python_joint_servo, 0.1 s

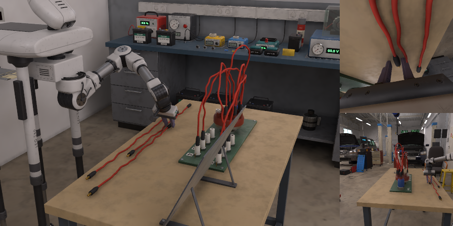R joints -82 112 96 125 98 94 49, 611 244 840, 0 51 -86, -100 2 1, 26. Torso joints 519. Base. Camera 1331 -1377 1566, -38 86 -35, 91 41 0
arm.servo_j([-1.428, 1.947, 1.672, 2.182, 1.711, 1.634, 0.854])
arm.gripper.move(0.026)
torso.move(0.519)
base.move(0.000, 0.000, 0.000)

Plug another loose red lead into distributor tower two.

arm.servo_j([-1.430, 1.942, 1.682, 2.182, 1.721, 1.627, 0.855])
